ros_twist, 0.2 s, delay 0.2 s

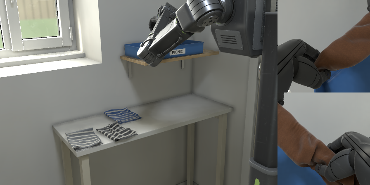R 655 -129 1277, 48 17 -86, 85 18 51, 1, tips 14 33 103, 18 48 105, 3 47 104, -11 45 102, -23 45 92. L 654 14 1276, 49 -14 -86, -85 11 -51, 0, tips 14 -37 101, 18 -49 105, 3 -49 104, -11 -45 102, -23 -47 92. Base. Camera -695 891 1420, 84 -47 -29, -49 -87 -3

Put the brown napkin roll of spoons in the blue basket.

right_twist: {linear: {x: 0.034, y: -0.002, z: -0.016}, angular: {x: -0.02, y: 0.10, z: -0.02}}
right_gripper: {position: 0.000}
right_thumb: {thumb_x: 0.000, thumb_y: 0.000, thumb_z: 0.000}
right_index: {index_x: 0.000, index_y: 0.000, index_z: 0.000}
right_middle: {middle_x: 0.000, middle_y: 0.000, middle_z: 0.000}
right_ring: {ring_x: 0.000, ring_y: 0.000, ring_z: 0.000}
right_little: {little_x: 0.000, little_y: 0.000, little_z: 0.000}
left_twist: {linear: {x: 0.035, y: -0.001, z: -0.020}, angular: {x: 0.03, y: 0.13, z: 0.00}}
left_gripper: {position: 0.000}
left_thumb: {thumb_x: 0.000, thumb_y: 0.000, thumb_z: 0.000}
left_index: {index_x: 0.000, index_y: 0.000, index_z: 0.000}
left_middle: {middle_x: 0.000, middle_y: 0.000, middle_z: 0.000}
left_ring: {ring_x: 0.000, ring_y: 0.000, ring_z: 0.000}
left_little: {little_x: 0.000, little_y: 0.000, little_z: 0.000}
cmd_vel: {linear: {x: 0.000, y: 0.000}, angular: {z: 0.00}}
